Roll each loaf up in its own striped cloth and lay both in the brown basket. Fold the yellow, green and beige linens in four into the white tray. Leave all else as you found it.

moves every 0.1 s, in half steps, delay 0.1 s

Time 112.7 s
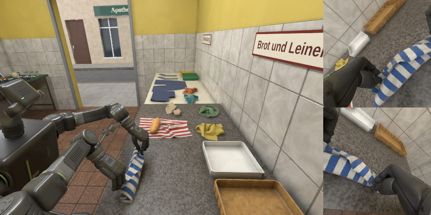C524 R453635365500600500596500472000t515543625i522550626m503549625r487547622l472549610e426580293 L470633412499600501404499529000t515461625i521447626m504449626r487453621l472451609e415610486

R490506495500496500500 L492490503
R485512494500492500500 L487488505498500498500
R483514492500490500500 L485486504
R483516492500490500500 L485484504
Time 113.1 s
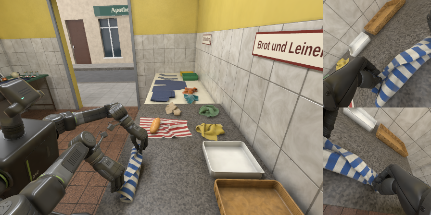C524 R451637364500600500597500476000t515543625i522550626m503549625r487547622l472549610e426582291 L468632413500600500404500529000t515461625i521447626m504449626r487453621l472451609e414610488

R483514492500490500500 L485484506
R487512493498492500500t505536481 L489488505
R489508495498494500500 L491492505
R494504495
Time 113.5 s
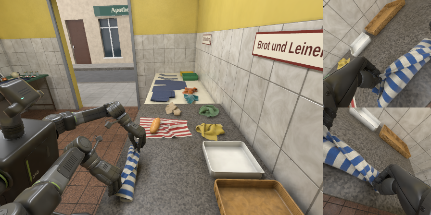C524 R448640363500600500598500482000t515543625i522551626m503549625r487547622l472549610e425583288 L466629413500600500404500529000t515460625i521447626m504449626r487453621l472451609e413609489

L498496502
L500496500500500500500
hold
L498498502
L496500502
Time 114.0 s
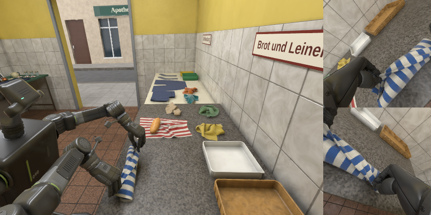C524 R448640362500600500598500483000t515543625i522551626m503549625r487547622l472549610e425584288 L466629413500600499404500529000t515460625i521447626m504449626r487453621l472451609e413609489

L488508499500496500500
L480518496500492500500
L476522495500490500500
L477520493500492500500
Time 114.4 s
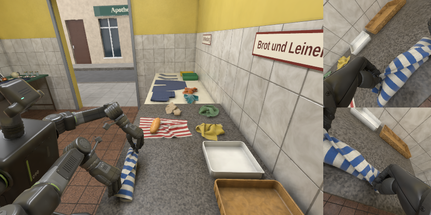C524 R448640362500600500598500482000t515543625i522551626m503549625r487547622l472549610e425584288 L462632413500600499403500524000t515460625i521447626m504449626r487453621l472451609e413610490

L484510496
R498498500
hold
hold
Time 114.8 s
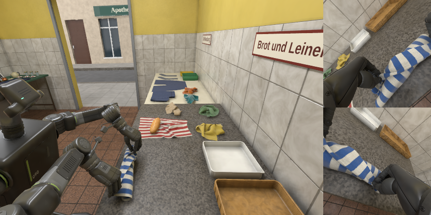C524 R448640362500600499598500482000t515543625i522551626m503549625r487547622l472549610e425584288 L461634413500600499403500523000t515460625i521447626m504449626r487453621l472451609e412611490

L498498498
Lt504465482i498522490m501510494r500499501
Lt502479490i499510495m500501497r499492501l499494501
Lt500503498i500492499m500489499r499479502l499483501
Lt500518500i500483499m501484500r500480500l500475500
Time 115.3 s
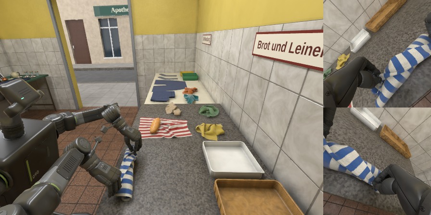C524 R448640362500600499598500482000t515543625i522551626m503549625r487547622l472549610e425584288 L461634412500600499403500523000t515459624i521445626m503446625r487445622l471444610e412611490

Lt500522501i500482500m501485500r501487499l501482499
Lt500517501i500487500m500488500r501492499
Lt500506500i500495500l501497499
Li500500499
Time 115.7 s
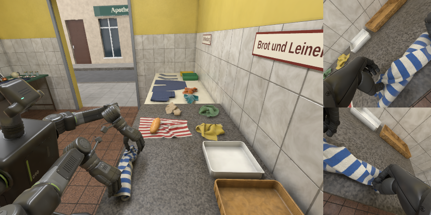C524 R448640362500600499598500482000t515543625i522551626m503549625r487547622l472549610e425584288 L461634412500600499403500523036t515479624i521428626m504429625r487429622l472426609e412611490

Lt500499500
hold
hold
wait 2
L494488501502496500500
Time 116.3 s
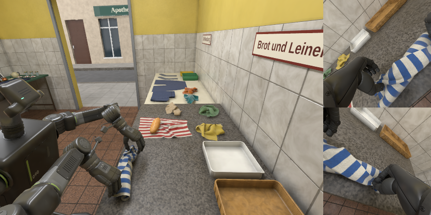C524 R448640362500600499598500482000t515543625i522551626m503549625r487547622l472549610e425584288 L461634412500600499403500523035t515478624i521428625m504428625r488428622l473425609e412611490

L489478507502492500500
L489466513500490500500
L492460521500486500500
L498462532502486500500e491474511
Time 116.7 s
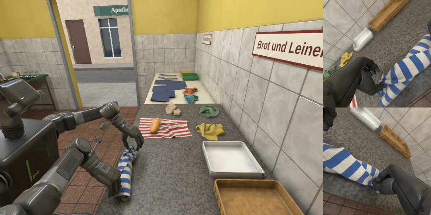C524 R448640362500600499598500482000t515543625i522551626m503549625r487547622l472549610e425584288 L459628415500600500401500515035t515478624i521428625m504428625r488428622l473425609e412607490

L506466537502488500500
L512474542500488500500
L516480540500490500500
L516486534500492500500
